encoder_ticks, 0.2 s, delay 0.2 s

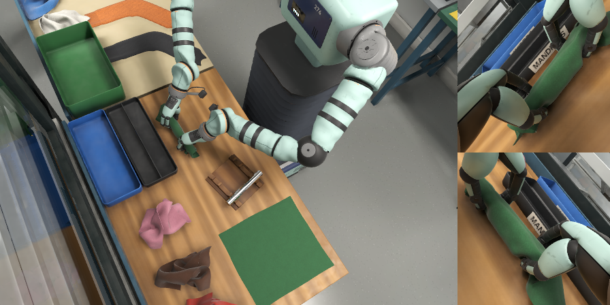R joints 71 33 -94 80 41 -41 90, 547 -33 811, 4 11 -99, 93 37 8, 7, tips 15 32 102, 17 54 105, 4 49 103. L joints 54 35 -71 88 38 -61 88, 537 73 811, 7 -10 -99, -98 17 -8, 13, tips 15 -29 103, 17 -56 105, 4 -53 104. Torso joints 292. Base. Camera 751 552 1938, -27 -31 -91, -87 49 8
2860,2420,981,2962,2511,1578,3071,7,15,32,102,17,54,105,4,49,103,2661,2450,1242,3048,2475,1352,3053,13,15,-29,103,17,-56,105,4,-53,104,292,0,0,2048

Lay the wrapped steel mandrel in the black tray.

2865,2426,982,2971,2517,1575,3068,0,15,45,97,17,40,101,4,49,103,2663,2455,1243,3056,2482,1348,3051,0,15,-46,97,17,-43,101,4,-49,103,292,0,0,2048
